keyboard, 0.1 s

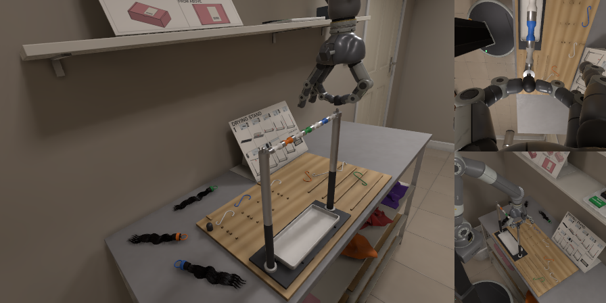R 291 188 663, 0 100 0, -66 0 75, 17, tips 0 -23 157, 30 94 177, 0 17 160, -30 94 176. Base. Camera 588, -5 42 91, 99 12 0

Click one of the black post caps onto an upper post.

> f2 x15
